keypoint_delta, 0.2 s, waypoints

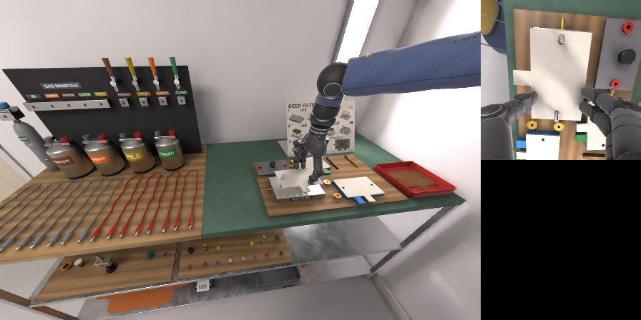R 269 433 510, -1 100 1, -14 -1 99, 75, tips 0 -52 176, 15 45 178, -15 45 178. Base. Camera 539, 0 59 81, 100 0 0

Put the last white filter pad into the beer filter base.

R500526500497501515502501486t500511499i500491499m500491499 B500500500
